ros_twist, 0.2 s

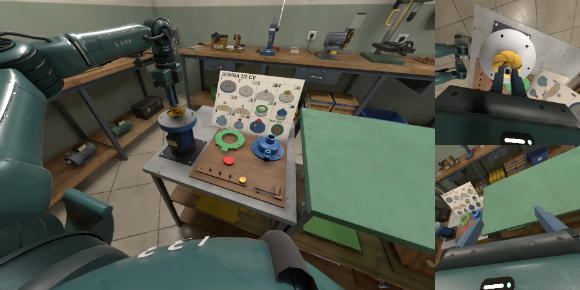R 214 -502 483, 86 4 -50, -4 -99 -14, 110. L 532 361 249, 1 -1 -100, 100 9 0, 16. Base. Head 20 42. Camera 107 29 498, 69 26 -68, 35 -94 0

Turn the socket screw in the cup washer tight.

right_twist: {linear: {x: 0.000, y: 0.000, z: 0.000}, angular: {x: 0.00, y: 0.00, z: 0.00}}
right_gripper: {position: 0.110}
left_twist: {linear: {x: 0.000, y: 0.001, z: 0.003}, angular: {x: -0.01, y: 0.03, z: 2.05}}
left_gripper: {position: 0.016}
cmd_vel: {linear: {x: 0.000, y: 0.000}, angular: {z: 0.00}}
head: {pan: 0.00, tilt: 0.00}
